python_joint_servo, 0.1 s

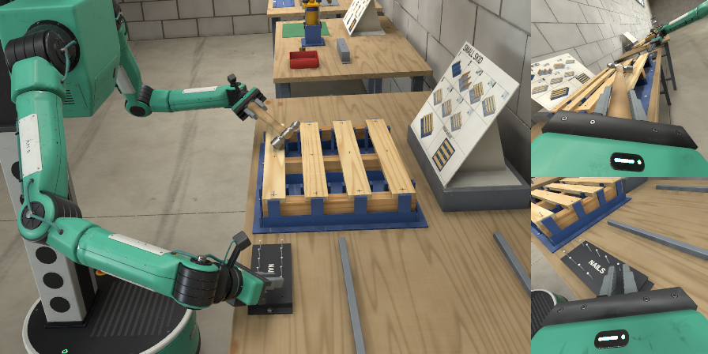R joints 12 46 10 61 -77 73 -85, 599 -591 45, 62 63 -47, 71 -70 0, 14. L joints 1 30 -7 99 118 -57 62, 548 201 122, 39 -92 2, -75 -33 -57, 32. Torso joints 644. Base. Camera 647 -1528 749, -5 89 -45, 100 2 -6
right.servo_j([0.205, 0.805, 0.169, 1.057, -1.336, 1.272, -1.482])
right.gripper.move(0.014)
left.servo_j([0.025, 0.529, -0.117, 1.730, 2.058, -0.987, 1.077])
left.gripper.move(0.032)
torso.move(0.644)
base.move(0.000, 0.000, 0.000)

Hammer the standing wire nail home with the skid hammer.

left.servo_j([0.010, 0.510, -0.091, 1.756, 2.032, -1.002, 0.933])
left.gripper.move(0.000)
